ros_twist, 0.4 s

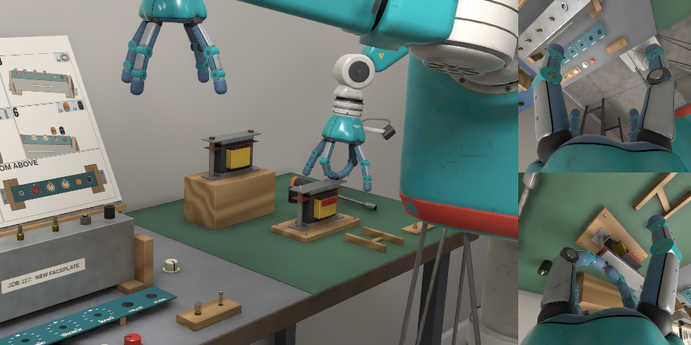R 424 -364 941, 4 16 -99, 25 95 17, 6, tips 0 -9 110, 75 0 122, 0 10 112, -76 0 122. L 436 174 1190, 0 0 -100, 0 -100 0, 126, tips 0 73 123, 73 0 123, 0 -73 123, -73 0 123. Base. Camera -132 969 1324, 47 -85 -25, -87 -49 3

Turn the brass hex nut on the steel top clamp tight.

right_twist: {linear: {x: 0.000, y: -0.001, z: 0.000}, angular: {x: 0.00, y: 0.02, z: -0.05}}
right_gripper: {position: 0.015}
right_thumb: {thumb_x: 0.000, thumb_y: -0.008, thumb_z: 0.000}
right_index: {index_x: 0.016, index_y: 0.000, index_z: -0.008}
right_middle: {middle_x: 0.000, middle_y: 0.008, middle_z: -0.001}
right_ring: {ring_x: -0.018, ring_y: 0.000, ring_z: -0.009}
left_twist: {linear: {x: 0.000, y: 0.000, z: 0.000}, angular: {x: 0.00, y: 0.00, z: 0.00}}
left_gripper: {position: 0.126}
left_thumb: {thumb_x: 0.000, thumb_y: 0.000, thumb_z: 0.000}
left_index: {index_x: 0.000, index_y: 0.000, index_z: 0.000}
left_middle: {middle_x: 0.000, middle_y: 0.000, middle_z: 0.000}
left_ring: {ring_x: 0.000, ring_y: 0.000, ring_z: 0.000}
cmd_vel: {linear: {x: 0.000, y: 0.000}, angular: {z: 0.000}}
